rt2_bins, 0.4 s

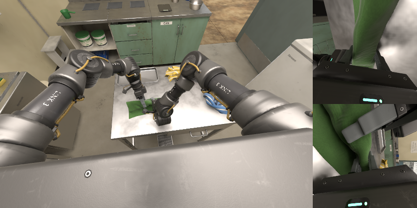R 518 -30 880, 86 20 -47, 48 0 88, 18. L 505 27 881, -46 -24 -86, 88 -1 -47, 58. Base. Head -7 60. Camera 116 -8 1536, 49 -6 -87, -12 -99 0

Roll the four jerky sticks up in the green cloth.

0 128 128 128 128 128 128 219 128 128 128 128 128 128 123 128 128 128 128 128
